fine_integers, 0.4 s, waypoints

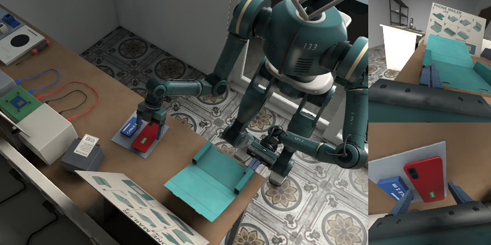R 570 -324 37, 40 5 -92, -14 99 0, 89. L 467 93 22, 100 -1 -6, -1 -100 1, 2. Base. Camera 1058 285 1193, -44 -37 -82, -63 78 -2
57042,-32385,3709,-1905,27253,371,8906,46667,9272,2197,22791,-9,21503,187,0,0,0

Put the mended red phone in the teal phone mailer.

57121,-32372,3089,-1965,27246,373,8906,46563,9311,1881,22965,-19,21326,0,0,-4,0
